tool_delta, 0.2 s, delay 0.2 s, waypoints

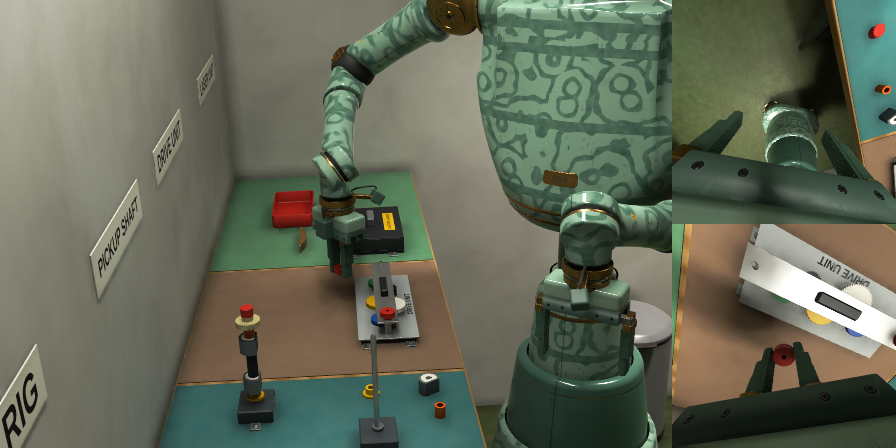R -31 729 1565, -1 100 -1, 61 0 -79, 27. L 323 683 1124, 0 100 0, -82 0 57, 110. Base. Camera 808, -2 38 93, 100 6 0

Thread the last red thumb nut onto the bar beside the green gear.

R570491499500501400474 L500501500 B500500500
